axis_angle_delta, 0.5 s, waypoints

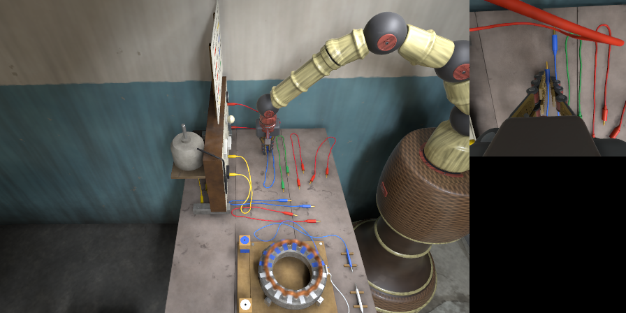R 666 -165 24, -5 -20 -98, -100 2 4, 9. Base. Camera 764 782 984, 3 -68 -73, -100 -1 -3

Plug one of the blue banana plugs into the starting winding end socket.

position: 1.7 2.0 5.6; rotation: 0.00 -0.01 1.00 14.5; gripper: 0.0
base: 0.0 0.0 0.0
